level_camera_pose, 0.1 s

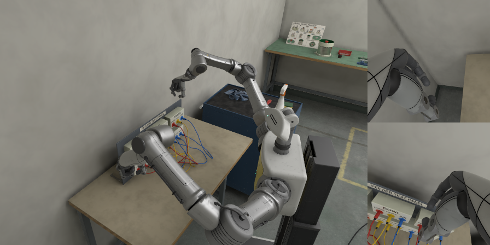R -33 731 1399, -12 98 -18, -76 3 64, 9, tips 17 32 122, 18 70 124, 6 46 80, -11 44 71. L -183 709 745, -1 98 18, 100 0 5, 10, tips 17 -32 122, 18 -70 124, 7 -47 80, -11 -43 71. Base. Camera 1171, 0 54 84, 100 -1 0
R492683600488598482424503564009t500500500i500500500m500500500r500500500 L454677436499598518600500505010t500500500i500500500m500500500r500500500 B500500500

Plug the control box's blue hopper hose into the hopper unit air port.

R496679605490598485416500554009i500499500 L454677436499598517600500505010r500500501
